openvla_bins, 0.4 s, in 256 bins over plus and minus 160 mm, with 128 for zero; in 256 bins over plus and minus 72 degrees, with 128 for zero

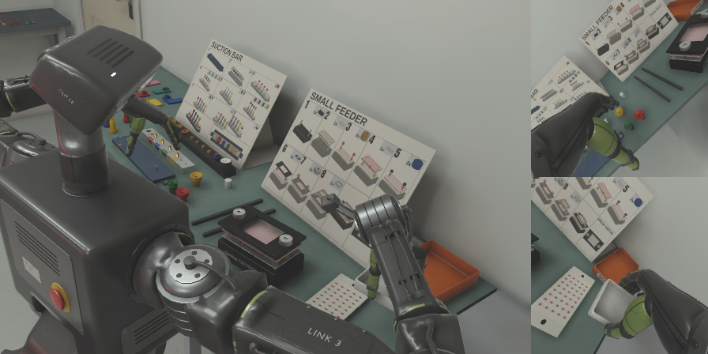R 218 189 969, -5 86 51, 66 -35 67, 71, tips 15 4 124, 21 90 125, 4 90 125, -12 90 122, -28 87 110. L -275 -70 1296, -4 86 51, -92 17 -36, 96, tips 15 12 123, 21 -106 124, 4 -106 125, -13 -107 122, -28 -104 102. Base. Camera 1563, 5 -86 -50

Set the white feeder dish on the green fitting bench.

138 184 149 128 128 128 150 128 128 128 128 128 128 128 128 128 128 128 128 128 128 128 128 128 128 128 128 128 255 128 128 128 128 128 128 128 128 128 128 128 128 128 128 128 128 128 128
